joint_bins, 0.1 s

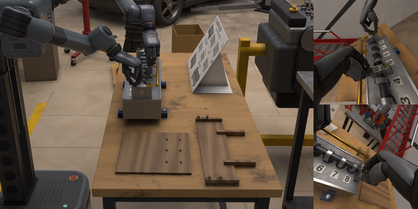R joints 87 100 -106 139 37 -54 90, 519 -268 186, 7 -2 -100, 99 -16 7, 4, tips 16 36 123, 24 57 125, 6 56 124, -14 42 56. L joints 89 48 -86 100 102 -37 -8, 577 -60 190, 2 -7 -100, -28 96 -7, 5, tips 16 -36 123, 24 -58 124, 6 -57 125, -14 -43 56. Torso joints 671. Base. Camera 618 -1826 865, 0 89 -45, 100 1 0

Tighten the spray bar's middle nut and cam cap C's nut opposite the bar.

129 117 132 127 134 104 151 0 128 128 128 128 128 128 128 128 128 128 128 128 121 120 141 112 145 108 90 0 128 127 127 128 128 128 128 129 127 128 128 128 128 128 128 128
